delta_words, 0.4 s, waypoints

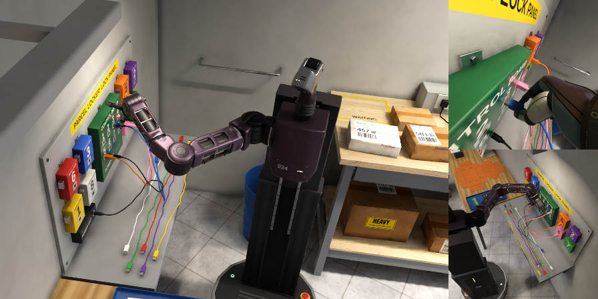R -310 992 1468, -36 93 5, 9 -2 100, 3, tips 12 28 104, 13 49 105, 6 38 53, -9 36 47, -19 35 43. Base. Camera 2152, 5 59 80, 100 -8 0

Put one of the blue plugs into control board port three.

R left 10 down 2 near 1 tipleft 1 close 3t506534482i508467480m500500500r500500500l501500500 B500500500
